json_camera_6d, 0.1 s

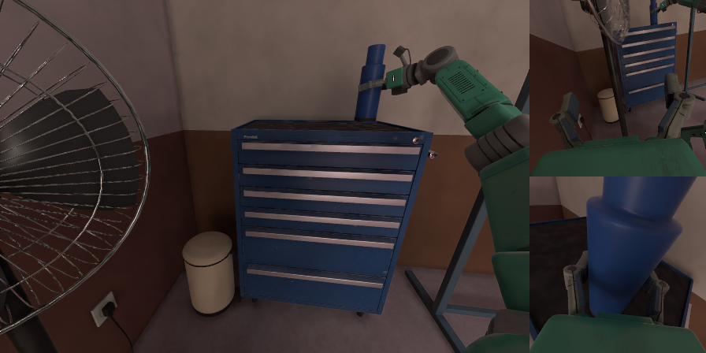R 387 -328 744, -50 -9 86, 86 -17 48, 71. L -426 345 104, 38 -52 77, 92 11 -39, 116. Base. Head -38 20. Camera 1060, 0 -94 -35
{"right": {"position": [0.387, -0.328, 0.744], "rotation": [-0.106, -0.981, -0.162, 0.860, -0.172, 0.480], "gripper": 0.071}, "left": {"position": [-0.426, 0.345, 0.104], "rotation": [-0.119, -0.849, -0.514, 0.916, 0.106, -0.386], "gripper": 0.116}, "base": [0.000, 0.000, 0.000], "head": [-0.663, 0.351]}

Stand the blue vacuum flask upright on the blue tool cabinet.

{"right": {"position": [0.392, -0.310, 0.753], "rotation": [-0.103, -0.981, -0.165, 0.866, -0.170, 0.469], "gripper": 0.062}, "left": {"position": [-0.426, 0.345, 0.103], "rotation": [-0.120, -0.848, -0.515, 0.916, 0.105, -0.387], "gripper": 0.116}, "base": [0.000, 0.000, 0.000], "head": [-0.663, 0.351]}
